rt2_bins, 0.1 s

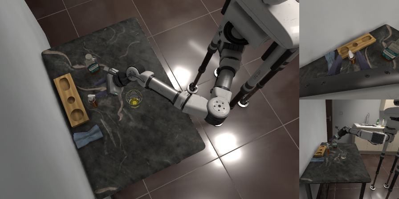R 855 -175 954, 72 -34 -60, -43 -90 -1, 45. Base. Camera 926 329 2102, -20 -27 -94, -84 55 2

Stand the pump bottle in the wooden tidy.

0 131 127 124 128 128 128 151 128 128 128
